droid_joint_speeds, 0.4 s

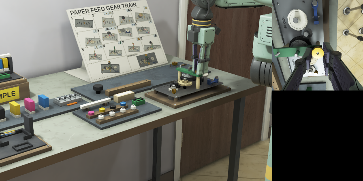R joints 77 115 -64 134 -55 89 158, 519 6 107, 0 1 -100, -100 8 0, 23. Torso joints 552. Base. Camera -505 1156 570, 72 -61 -34, -64 -77 1

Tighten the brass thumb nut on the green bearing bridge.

[-0.04, -0.05, 0.00, 0.00, -0.03, 0.05, -0.24, 0.68, 0.000, 0.000, 0.000, 0.000]
